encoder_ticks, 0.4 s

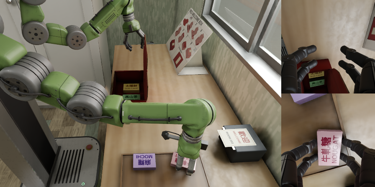R joints 11 37 14 46 140 119 58, 632 -305 27, 0 1 -100, 34 94 1, 50, tips 18 -29 147, 18 38 146, -18 33 147, -18 -30 147. L joints 25 -14 69 69 73 -151 -139, 491 344 159, 22 -8 -97, 97 -3 22, 50, tips 19 33 147, 18 -33 147, -18 -33 147, -18 33 147. Torso joints 646. Base. Camera 454 -647 646, 5 76 -65, 100 -6 0
2178,2466,2209,2569,3645,3402,2709,50,18,-29,147,18,38,146,-18,33,147,-18,-30,147,2332,1889,2838,2830,2878,328,461,50,19,33,147,18,-33,147,-18,-33,147,-18,33,147,646,0,0,2048

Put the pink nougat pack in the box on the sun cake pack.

2176,2451,2240,2583,3611,3448,2683,30,18,-20,145,18,23,144,-18,16,143,-18,-17,144,2333,1887,2840,2830,2880,327,462,51,19,33,147,18,-33,147,-18,-33,147,-18,33,147,646,0,0,2048
